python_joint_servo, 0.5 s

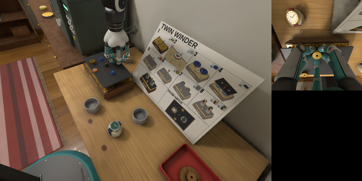R joints -28 59 85 0 36 166, 582 283 97, 0 0 -100, -74 -67 0, 25, tips 0 -19 146, 19 -6 148, 13 17 147, -12 17 147, -19 -6 147. Torso joints 861. Camera 396 -240 505, 33 57 -76, 89 -45 5
arm.servo_j([-0.494, 1.035, 1.480, 0.005, 0.628, 2.894])
arm.gripper.move(0.025)
arm.move_thumb(0.000, -0.019, 0.146)
arm.move_index(0.019, -0.006, 0.148)
arm.move_middle(0.013, 0.017, 0.147)
arm.move_ring(-0.012, 0.017, 0.147)
arm.move_little(-0.019, -0.006, 0.147)
torso.move(0.861)

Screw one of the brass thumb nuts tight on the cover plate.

arm.servo_j([-0.495, 1.034, 1.480, 0.003, 0.630, 2.652])
arm.gripper.move(0.030)
arm.move_thumb(0.000, -0.022, 0.146)
arm.move_index(0.022, -0.007, 0.147)
arm.move_middle(0.014, 0.019, 0.147)
arm.move_ring(-0.013, 0.019, 0.147)
arm.move_little(-0.022, -0.007, 0.146)
